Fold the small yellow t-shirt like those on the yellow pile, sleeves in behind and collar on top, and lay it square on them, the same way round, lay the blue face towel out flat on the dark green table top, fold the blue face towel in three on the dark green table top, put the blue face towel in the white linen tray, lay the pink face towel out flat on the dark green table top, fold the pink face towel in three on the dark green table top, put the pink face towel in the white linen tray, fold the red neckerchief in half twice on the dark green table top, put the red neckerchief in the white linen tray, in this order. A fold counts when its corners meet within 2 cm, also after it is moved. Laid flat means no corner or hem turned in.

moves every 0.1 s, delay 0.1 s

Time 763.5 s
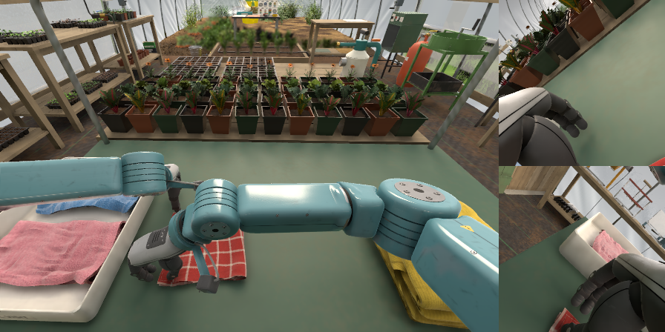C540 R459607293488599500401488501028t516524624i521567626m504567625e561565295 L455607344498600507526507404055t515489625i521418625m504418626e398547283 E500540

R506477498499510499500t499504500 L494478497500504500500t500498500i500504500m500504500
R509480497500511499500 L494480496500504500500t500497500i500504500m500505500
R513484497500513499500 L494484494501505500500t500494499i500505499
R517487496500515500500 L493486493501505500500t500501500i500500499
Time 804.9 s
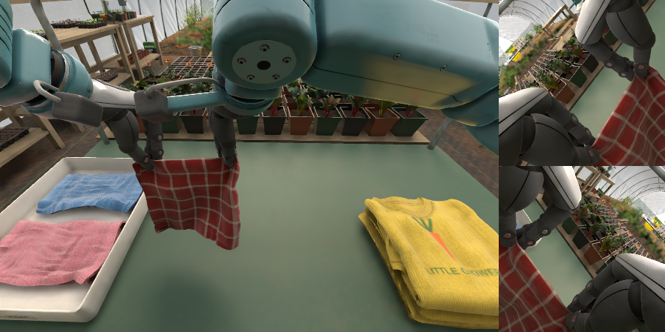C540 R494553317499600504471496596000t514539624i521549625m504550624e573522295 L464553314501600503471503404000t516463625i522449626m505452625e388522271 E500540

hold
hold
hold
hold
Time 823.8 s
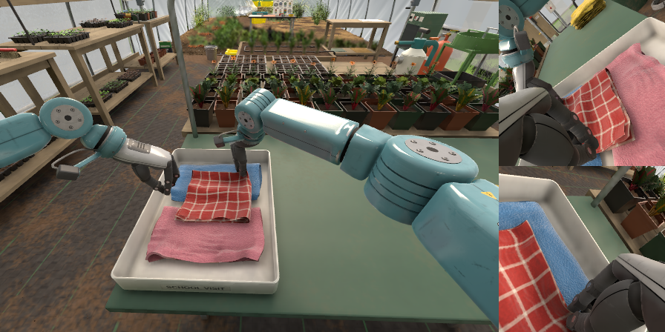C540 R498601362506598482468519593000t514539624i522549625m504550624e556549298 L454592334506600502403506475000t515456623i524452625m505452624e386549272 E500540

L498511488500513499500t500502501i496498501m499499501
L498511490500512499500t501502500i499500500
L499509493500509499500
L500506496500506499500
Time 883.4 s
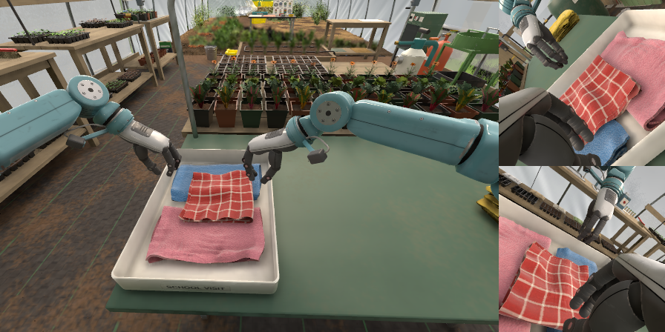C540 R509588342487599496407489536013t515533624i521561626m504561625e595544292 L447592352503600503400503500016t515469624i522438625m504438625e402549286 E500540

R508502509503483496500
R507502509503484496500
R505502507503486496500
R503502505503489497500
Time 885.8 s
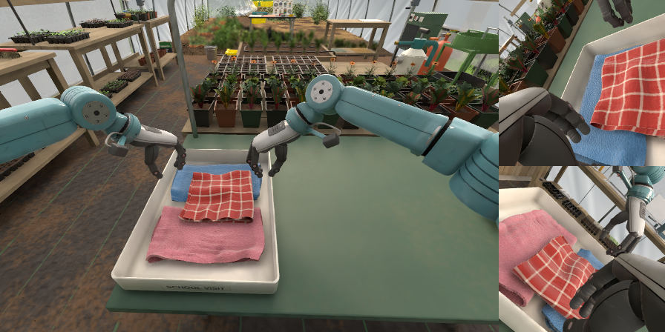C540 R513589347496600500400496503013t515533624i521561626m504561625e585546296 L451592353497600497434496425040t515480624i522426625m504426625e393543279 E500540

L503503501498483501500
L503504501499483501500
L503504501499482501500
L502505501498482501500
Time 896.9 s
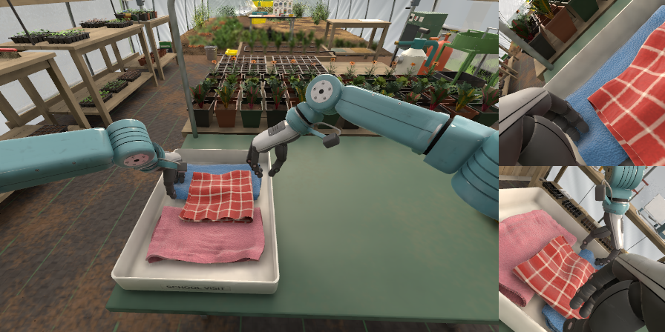C540 R513589348496600500400496503013t515533624i521561626m504561625e585545296 L453605350499600493500493400047t515485624i521422625m504422625e397545283 E500540

Lt501486500
hold
Lt501488500
hold
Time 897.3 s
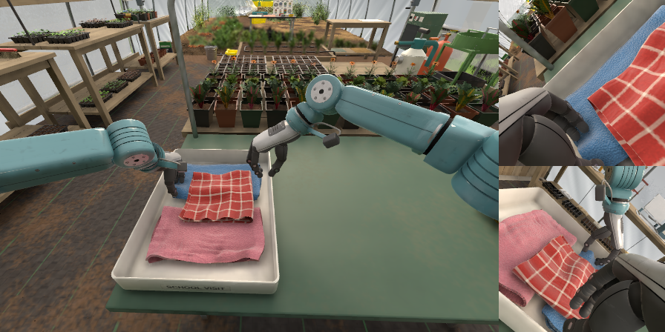C540 R513589348496600500400496503013t515533624i521561626m504561625e585545296 L453605350499600493500493400036t516473624i521422625m504422625e397545283 E500540

hold
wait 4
Lt501489500
hold
hold
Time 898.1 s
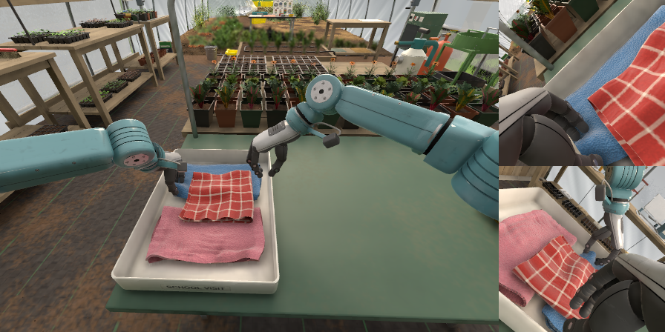C540 R513589348496600500400496503013t515533624i521561626m504561625e585545296 L453605350499600493500493400032t517469625i521422625m504422625e397545283 E500540

hold
Lt500498499
hold
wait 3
L499502499503500499500
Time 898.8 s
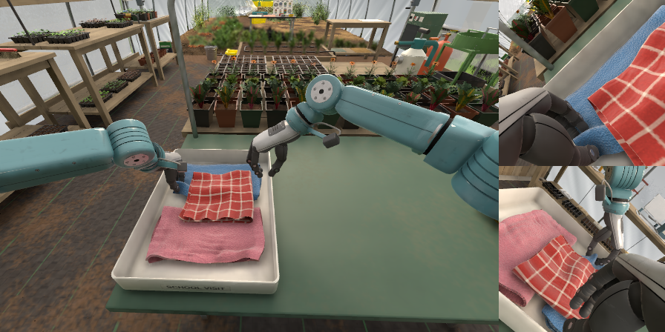C540 R513589348496600500400496503013t515533624i521561626m504561625e585545296 L453605350499600493500493400022t518459624i521422625m504422625e397545283 E500540

L499503499507501499500
L499503498509501500500
L500503498509500500500e494502495
L500503498509500500500
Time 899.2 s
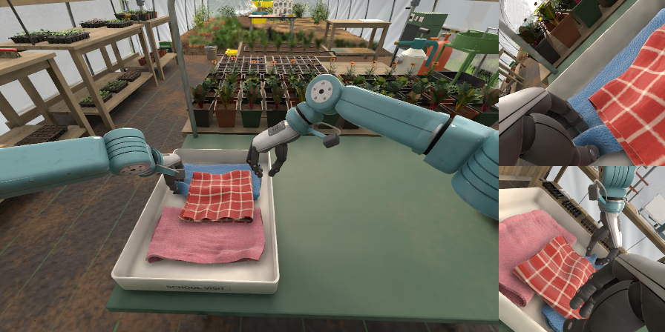C540 R514589348496600500400496503013t515533624i521561626m504561625e585545296 L453606350500600502500502400022t518459624i521422625m504422625e395547281 E500540

L500502498510500500500
L500502498511500500500
L500502498512500500500
L500501498512500500500
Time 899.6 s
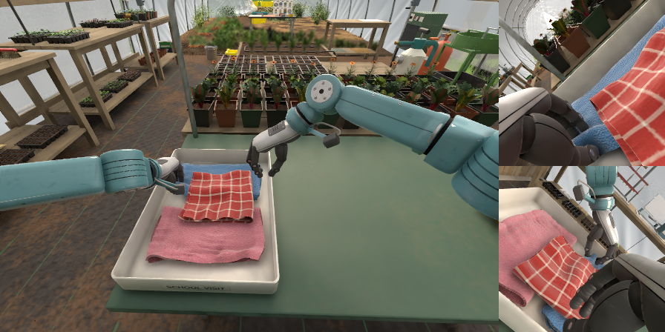C540 R513589348496600500400496503013t515533624i521561626m504561625e585545296 L453607350500599517500517401022t518459624i521422625m504422625e392549279 E500540

L500501498511500500500
L500500498510500500500
L500500498509500500500
L500500499508500500500
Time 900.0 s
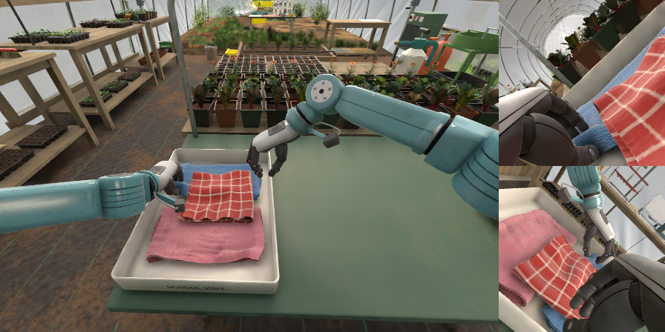C540 R514589348496600500400496503013t515533624i521561626m504561625e585545296 L453607350500594533500533406022t518459624i521422625m504422625e390553276 E500540

L500500499506500500500
hold
hold
hold
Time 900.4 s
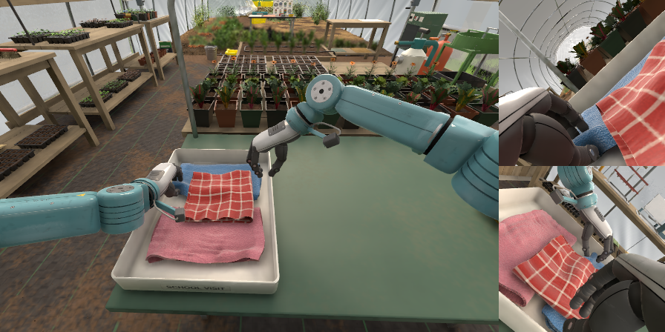C540 R514589348496600500400496503013t515533624i521561626m504561625e585545296 L453607349500591541500541409022t518459624i521422625m504422625e389555275 E500540

Li500486500m500485500
Li499492501m500483501
Li499494501m500483501
Li500497501m500487500
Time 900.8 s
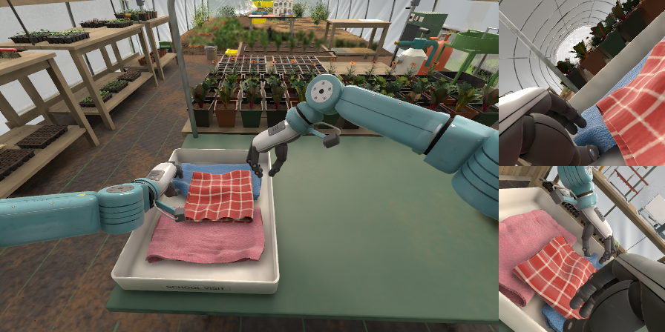C540 R513589348496600500400496503013t515533624i521561626m504561625e585545296 L453607350500591541500541409034t518459624i521413626m504408626e389555275 E500540

Li500496500
Li500495500
Li500495500
hold
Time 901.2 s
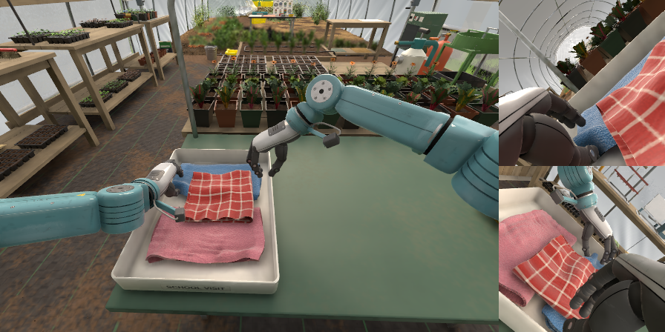C540 R513589348496600500400496503013t515533624i521561626m504561625e585545296 L453607350500591541500541409042t518459624i521407626m504398626e389555275 E500540

Li500496500
Li500495499
Li500495499
Li500495499
Li501495499m500493499
Li501493498
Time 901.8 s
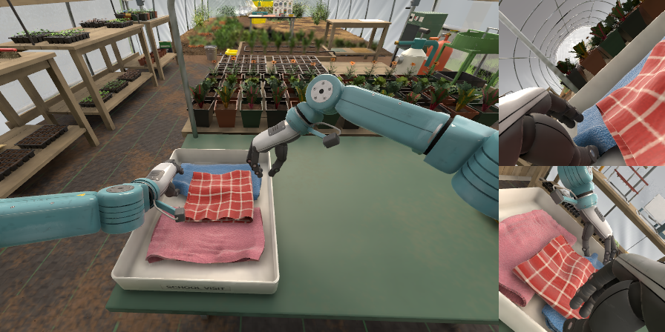C540 R513589348496600500400496503013t515533624i521561626m504561625e585545296 L453607350500591541500541409046t518459624i521400626m504398626e389555275 E500540

Li501493498
hold
hold
hold
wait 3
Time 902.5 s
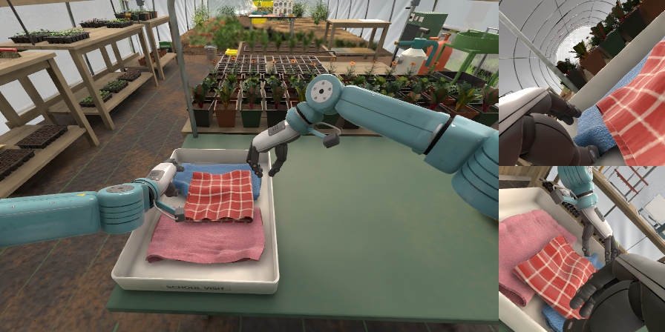C540 R513589348496600500400496503013t515533624i521561626m504561625e585545296 L453607350500591541500541409053t518459624i522392623m504391625e389555275 E500540

hold
L500501500497500500500
L500502500494500499500
L500501500493500500500
L500500499493500500500e502491504
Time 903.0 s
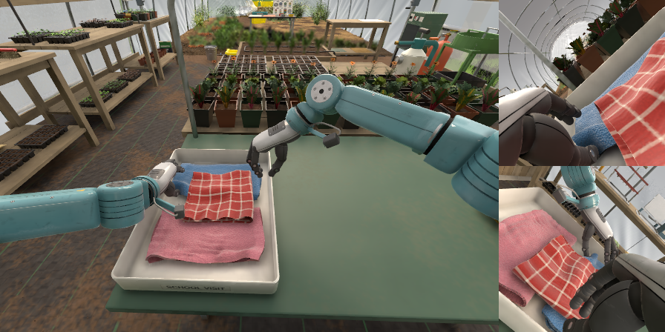C540 R513589348496600500400496503013t515533624i521561626m504561625e585545296 L453607349501593536500536407052t518459624i522392623m504391625e389555275 E500540

L500500498493500500500
L500500498493500500500
L500500498494500500500
L500500498494500500500
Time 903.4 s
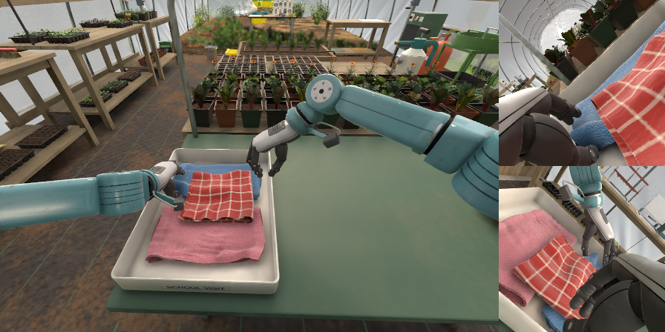C540 R513589347496600500400496503013t515533624i521561626m504561625e585545296 L453607348500597526500526403052t518459624i522392623m504391625e390551276 E500540

L499500498495500500500
L499500498496500500500
hold
L500500500498500500500
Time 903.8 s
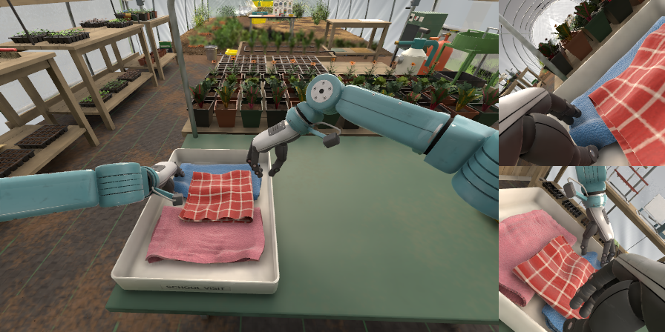C540 R513589347496600500400496503013t515533624i521561626m504561625e585545296 L453607347501598519500519402052t518459624i522392623m504391625e390550277 E500540

L500500500
hold
hold
L499497499
L499494499
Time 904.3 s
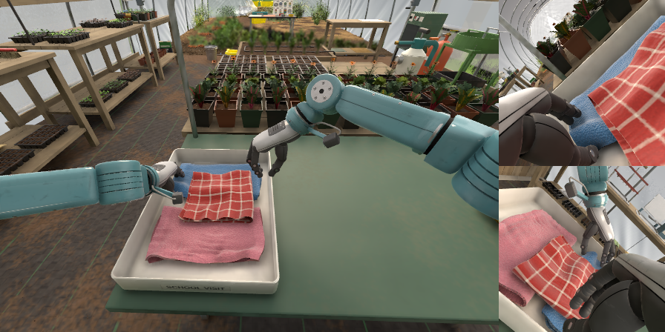C540 R514589347496600500400496503013t515533624i521561626m504561625e585545296 L453607347500598518500518402052t518459624i522392623m504391625e390550277 E500540

L500492499499499501500
L500491500498499501500
L501491502497500500500
L500493505
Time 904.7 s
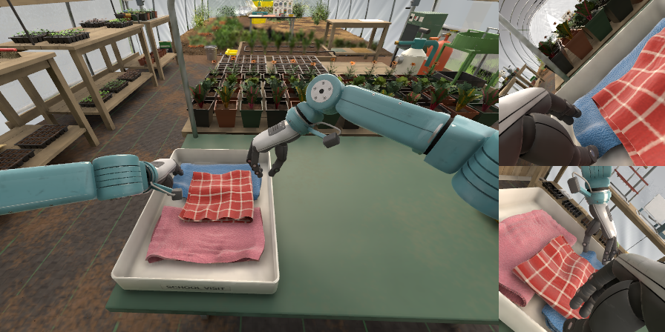C540 R513589347496600500400496503013t515533624i521561626m504561625e585545296 L453604347500599517500517401052t518459624i522392623m504391625e390548277 E500540

L499495507498500500500
L499497507498500500500
L500498504
hold
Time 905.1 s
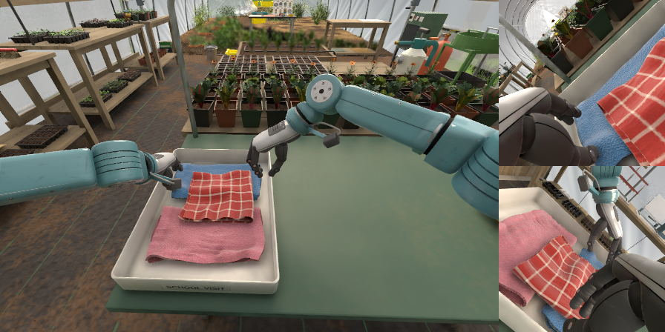C540 R513589347496600500400496503013t515533624i521561626m504561625e585545296 L452602349500599513501513401052t518459624i522392623m504391625e391546278 E500540

hold
hold
L500501500499500500500i500501500m500514501
Lm500515501
Lm500513501
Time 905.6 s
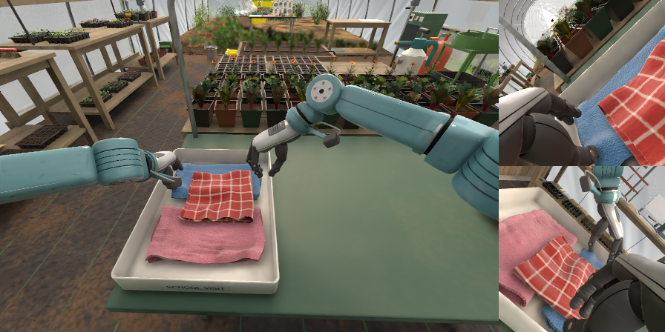C540 R513589347496600500400496503013t515533624i521561626m504561625e585545296 L453602349500599512500512401051t518459624i522393624m504394625e392546278 E500540

Li500497499m500506500
hold
hold
Li500499500
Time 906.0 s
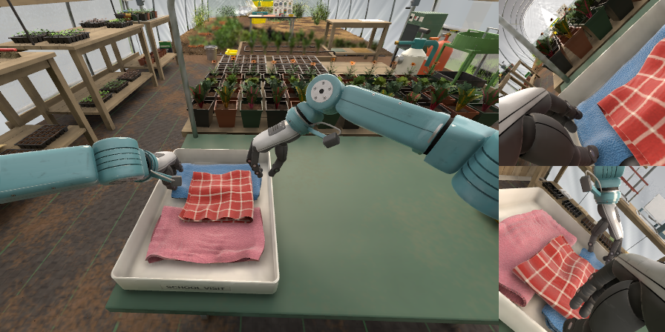C540 R513589347496600500400496503013t515533624i521561626m504561625e585545296 L453602349500599512500512401043t518459624i521394624m504407626e392546279 E500540

Li500501500
hold
Li500503501
Li500506501
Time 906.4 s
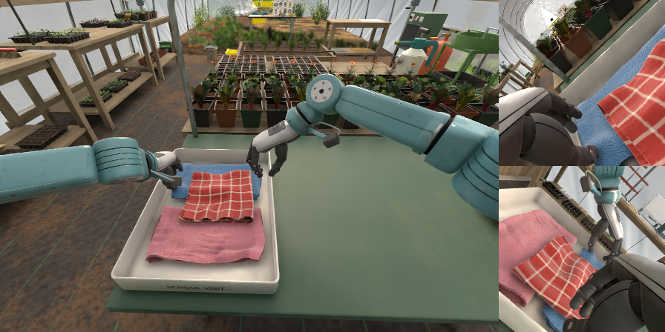C540 R513589347496600500400496503013t515533624i521561626m504561625e585545296 L453602349500599512500512401043t518459624i521394624m504407626e392546279 E500540

hold
L500499500t498513501i500505501m500502500
L500498501t497514501i500507500m500508500
L500496502i500512500m500512499
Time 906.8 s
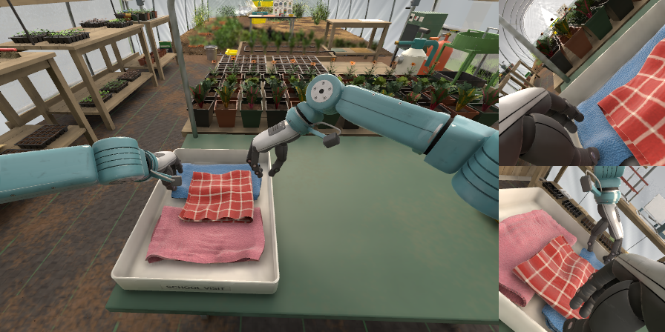C540 R513589347496600500400496503013t515533624i521561626m504561625e585545296 L453602349500599512500512401045t517465624i521401625m504408626e392546279 E500540

L499495504i500511500m500512500
L498494506501501500500t500502500i500512500m500512500e501494501
L498496508502503502500i500512500m500512500
L499498508503505503500i500512500m500511500
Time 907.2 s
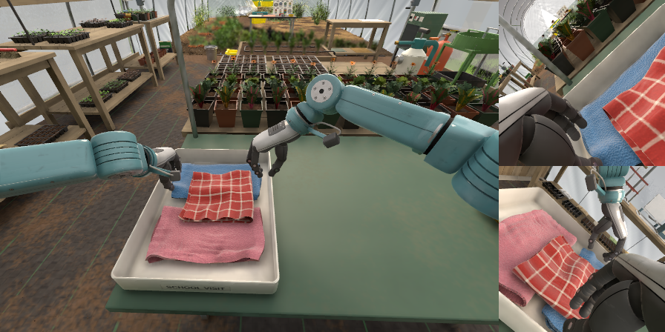C540 R514589347496600500400496503013t515533624i521561626m504561625e585545296 L452600351500599513499513401038t515473625i521416626m504424625e392545279 E500540

L499499508504505503500i500512500m500505500
L498499509503504503500i500505500m501500500
L498499509503504503500t500494498i500502499m500502499
L499499509503504503500t500501500i500502500m500502500
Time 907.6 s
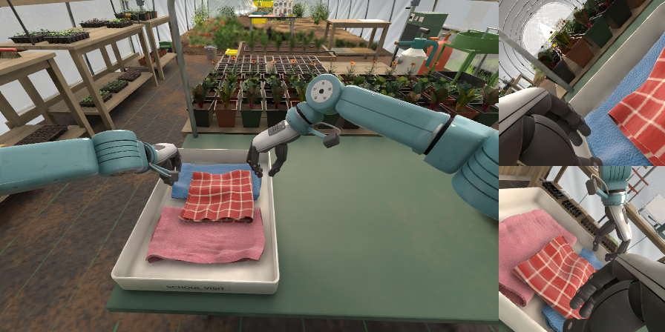C540 R514589348496600500400496503013t515533624i521561626m504561625e585545296 L451599355496598518492517402028t515473625i521428625m504430625e392544279 E500540

L499500509503504503500t500499500i500502500m500501500
L499500509503504502500t500495499i500505500m500501500
L498500509503505503500t501488497i499508498m500503499
L498500509504505503500t500502500i500501500m500500501
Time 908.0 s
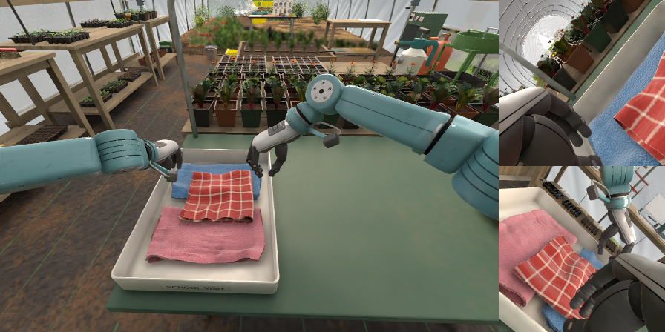C540 R513589347496600500400496503013t515533624i521561626m504561625e585545296 L451599359493597523485521403021t515468624i521432625m504433625e393545280 E500540

L498502508504504503500t500507501i500500501m500500501
L498504507502503502500
L499506507502503502500
L498507506502503502500
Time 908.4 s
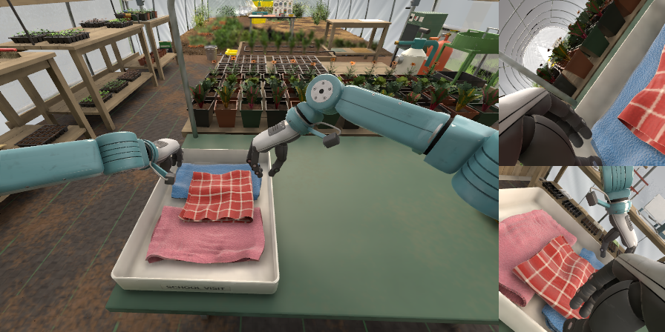C540 R513589347496600500400496503013t515533624i521561626m504561625e585545296 L450600363491596527478525405024t515472624i521433626m504433626e393546280 E500540

L499509503502503501500
L499510501
L499509500
L500508501
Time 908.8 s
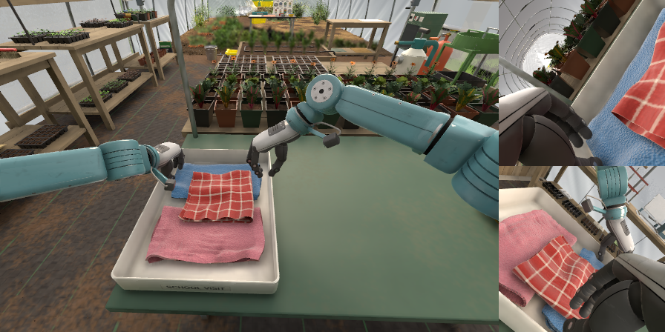C540 R513589347496600500400496503013t515533624i521561626m504561625e585545296 L449604364490595529475526407025t515473624i521433626m504433626e394548280 E500540

L500506500
L500505500
hold
hold
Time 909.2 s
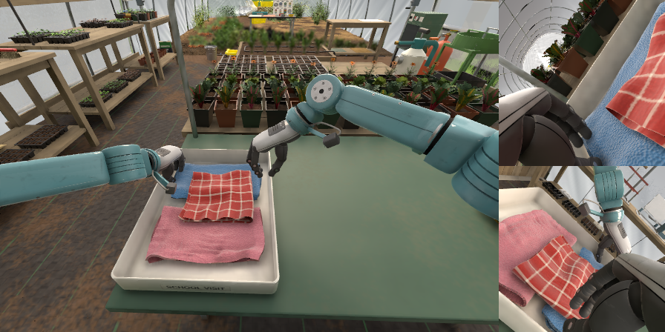C540 R513589348496600500400496503013t515533624i521561626m504561625e585545296 L449606364490595529475526407025t515473624i521433626m504433626e394549280 E500540

Lt500501501
hold
L500501500500500501500t500504501i500498500m500498500
L500502502498500501500t500508500i500494499m500494499e504495504
L501502504496500502500t500510500i500494500
L502502504496500502500t500510500i500496500m500496500
L501501503496500501500
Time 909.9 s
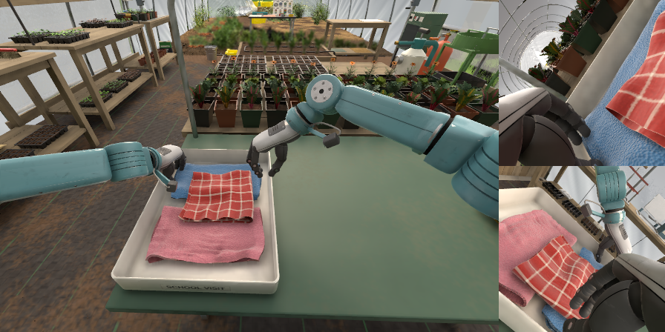C540 R513589348496600500400496503013t515533624i521561626m504561625e585545296 L449606365489596527475523406033t515477624i521429625m504428625e395548282 E500540

L500501502
hold
hold
hold
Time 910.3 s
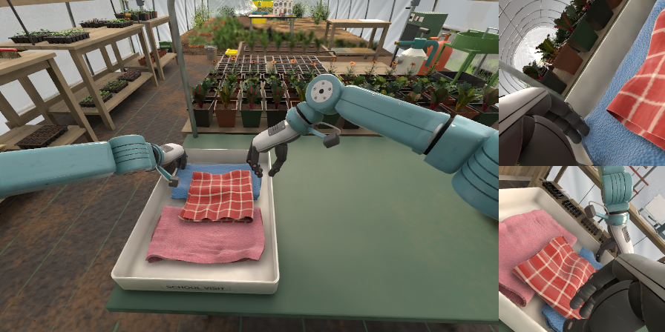C540 R513589348496600500400496503013t515533624i521561626m504561625e585545296 L450606366488596523474520405039t514482624i521428625m504427626e397547283 E500540

Lt501501500i500499500
hold
Lt501500501
Li500501500m500501500
Lt501498500i500502500
L500498501t501500500i500499500m500499500
L501495501t501504500i500494500m500494500
L502490500500499499500t500508500i500490500m500491500
L503487498501497498500
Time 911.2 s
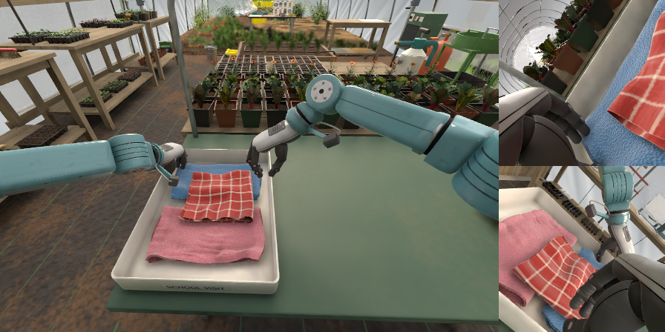C540 R514589347496600500400496503013t515533624i521561626m504561625e585545296 L450606366488597523474520405040t515481625i521427625m504426626e397546283 E500540

L503487496501496497500
L503490494501496497500
L503493491500496497500
L503496489500495496500
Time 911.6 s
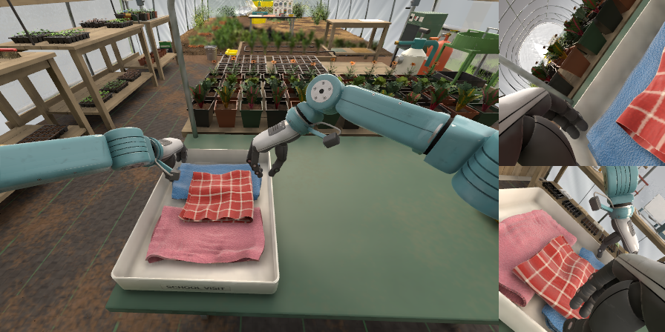C540 R513589347496600500400496503013t515533624i521561626m504561625e585545296 L451601364490597524480521404054t515488625i521419625m504419626e396545282 E500540

L502497487501495496500
L501498487501496497500
L501498487500497498500
L501498487500497498500
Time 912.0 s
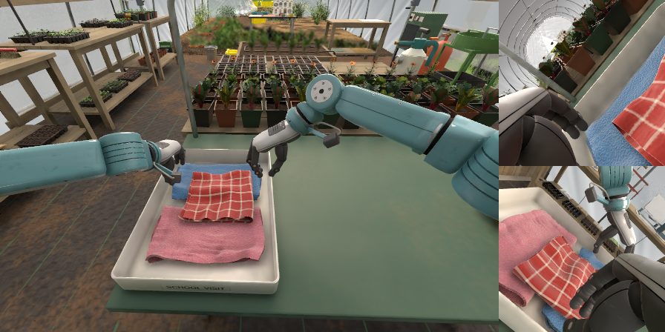C540 R514589348496600500400496503013t515533624i521561626m504561625e585545296 L452599359494597524487523404054t515488625i521419625m504419626e394546280 E500540

L502499487500497497500e494498495
L502499487501497497500
L501499487501496497500
L501500487500496497500
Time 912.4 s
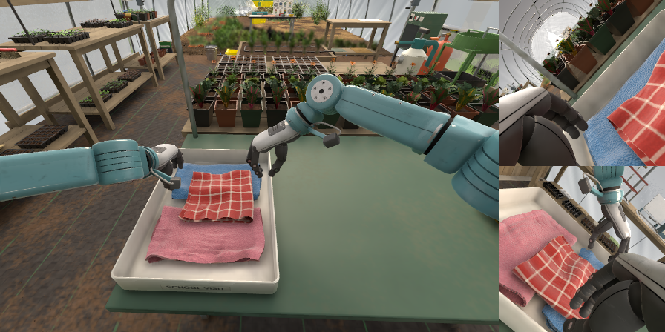C540 R513589347496600500400496503013t515533624i521561626m504561625e585545296 L453598353497597525493524403054t515488625i521419625m504419626e391545278 E500540

L501504489500497497500
L500508491500497498500
L500510494
L500510497500499499500
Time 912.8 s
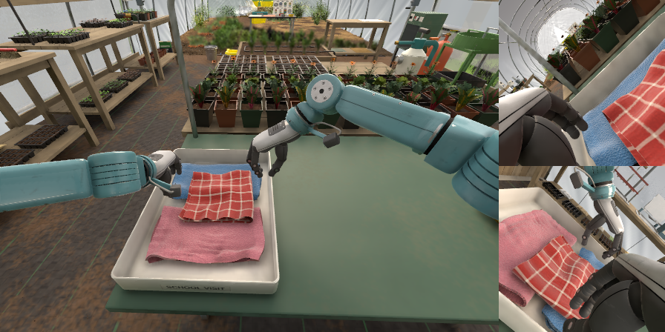C540 R513589347496600500400496503013t515533624i521561626m504561625e585545296 L453600349499597525499525403054t515488625i521419625m504419626e390547277 E500540

L500509499
L500506500
L501504500
hold
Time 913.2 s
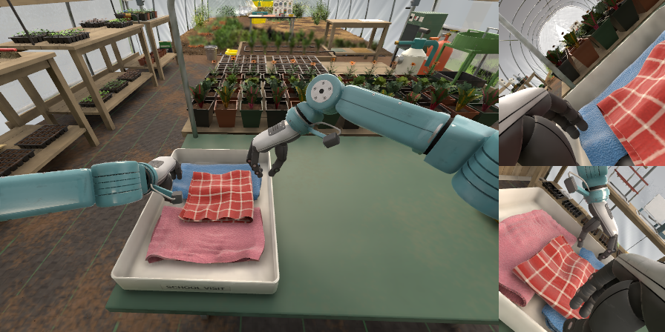C540 R514589347496600500400496503013t515533624i521561626m504561625e585545296 L453603348500597525500525403054t515488625i521419625m504419626e390549276 E500540

L500500500
hold
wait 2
L500499501499500500500
L500499502497500500500
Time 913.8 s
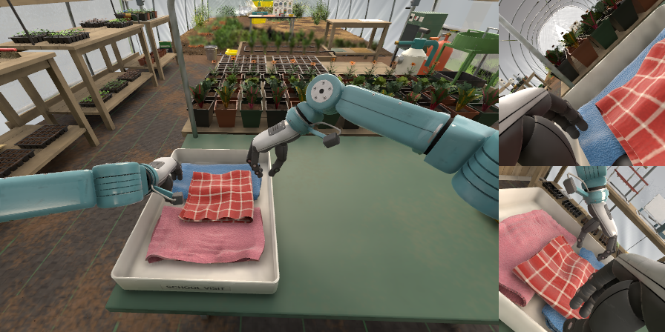C540 R513589347496600500400496503013t515533624i521561626m504561625e585545296 L453604348500597525500525403054t515488625i521419625m504419626e390550276 E500540

L500498503495500500500
L500498503494500500500
L500497504494500500500
L500498504494500500500
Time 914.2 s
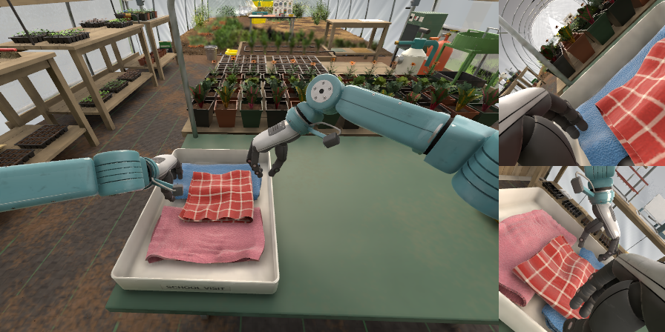C540 R513589347496600500400496503013t515533624i521561626m504561625e585545296 L453603349500598518500518402054t515488625i521419625m504419626e391548278 E500540

L500498503494500500500e505491505
L500498503493500500500
L500498503493500500500
L500499503494500500500
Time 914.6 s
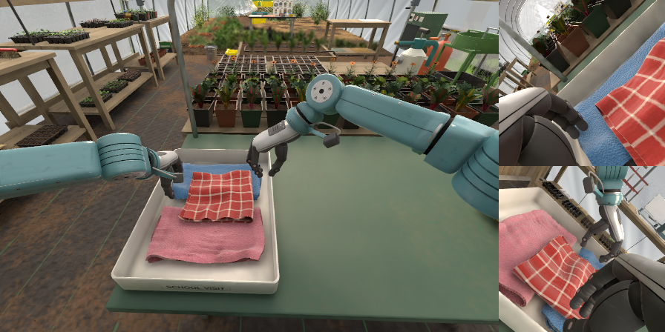C540 R513589348496600500400496503013t515533624i521561626m504561625e585545296 L453602350500600508500508400054t515488625i521419625m504419626e393545280 E500540

L500499504495500500500
L500499504495500500500
L500498504
L500498504
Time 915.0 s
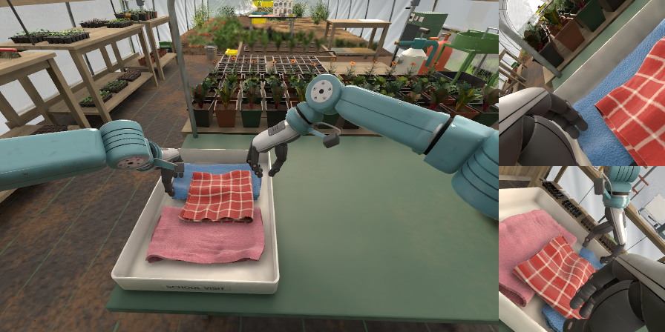C540 R513589348496600500400496503013t515533624i521561626m504561625e585545296 L453602351500600500500500400054t515488625i521419625m504419626e395544282 E500540

L500499503
L500500503
L500500503
L500500502
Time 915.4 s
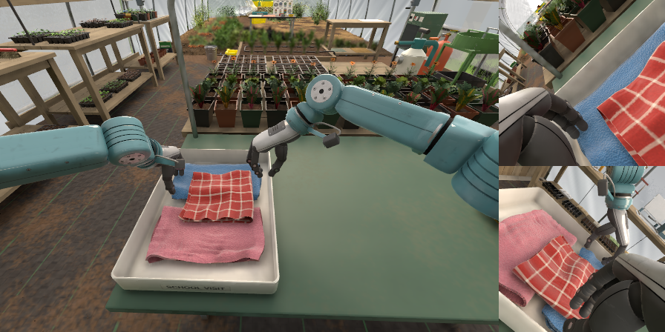C540 R513589348496600500400496503013t515533624i521561626m504561625e585545296 L453601352500600500500500400054t515488625i521419625m504419626e396543282 E500540

hold
hold
L500500497502500500500
L501500494504500500500
L500501491506500500500
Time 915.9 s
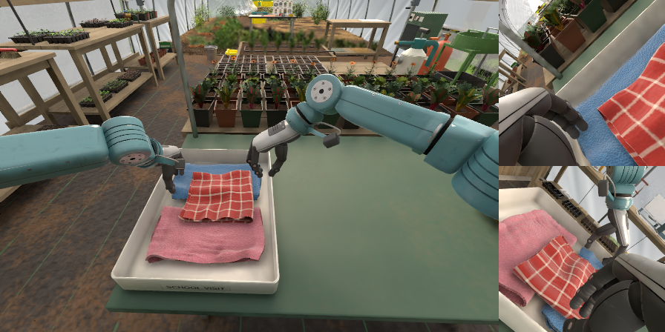C540 R513589347496600500400496503013t515533624i521561626m504561625e585545296 L453601352500600501500501400054t515488625i521419625m504419626e396544282 E500540

L501501490507500500500
L501501491508500500500
L501502492509500500500
L501503493509500500500
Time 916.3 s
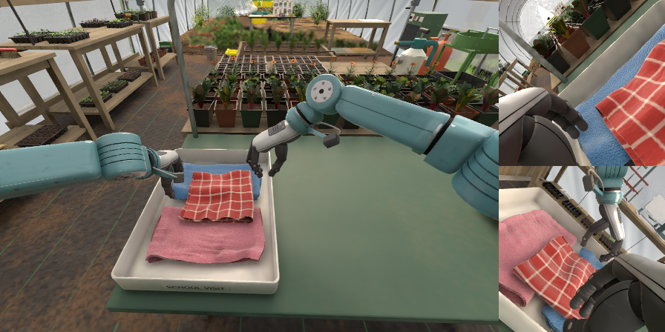C540 R513589348496600500400496503013t515533624i521561626m504561625e585545296 L454602349500599512500512401054t515488625i521419625m504419626e392545279 E500540

L501504494508500500500
L502506497506500500500
L501507498504500500500
L500507500e500501500
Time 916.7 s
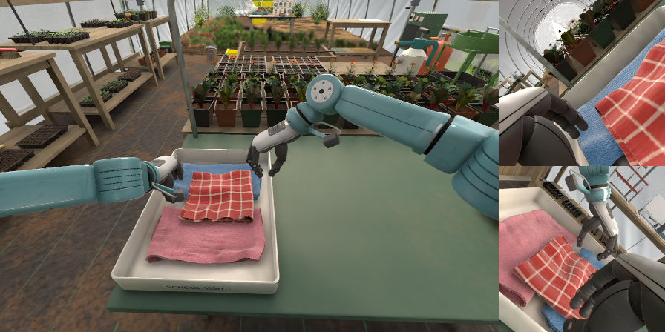C540 R514589348496600500400496503013t515533624i521561626m504561625e585545296 L454603347500597523500523403054t515488625i521419625m504419626e390549277 E500540

L500506500
L500503501
hold
L500500500
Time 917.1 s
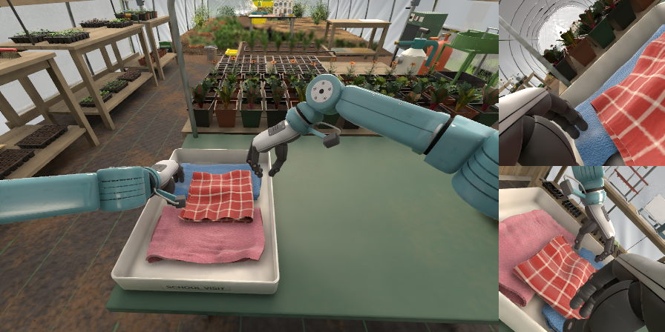C540 R513589348496600500400496503013t515533624i521561626m504561625e585545296 L454605347500597525500525403054t515488625i521419625m504419626e391549277 E500540

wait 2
L500500501
L500500502
L500500503
L500499504
